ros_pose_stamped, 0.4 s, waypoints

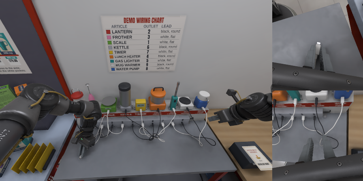R 498 -407 247, 50 12 -86, 24 -97 0, 23. L 470 285 22, -42 27 -87, 55 84 0, 12. Base. Head -3 36. Camera 138 -5 694, 81 -4 -59, -5 -100 0
right_pose: {position: {x: 0.4981, y: -0.4073, z: 0.2470}, orientation: {x: -0.957, y: -0.116, z: -0.265, w: 0.032}}
right_gripper: {position: 0.0229}
left_pose: {position: {x: 0.4699, y: 0.2845, z: 0.0216}, orientation: {x: -0.276, y: -0.926, z: -0.073, w: 0.247}}
left_gripper: {position: 0.0120}
base: {forward: 0.0000, left: 0.0000, turn_left: 0.000}
head: {pan: -0.052, tilt: 0.628}

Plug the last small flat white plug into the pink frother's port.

left_pose: {position: {x: 0.4693, y: 0.2851, z: 0.0131}, orientation: {x: -0.276, y: -0.926, z: -0.073, w: 0.246}}
left_gripper: {position: 0.0113}
base: {forward: -0.0001, left: 0.0000, turn_left: 0.000}
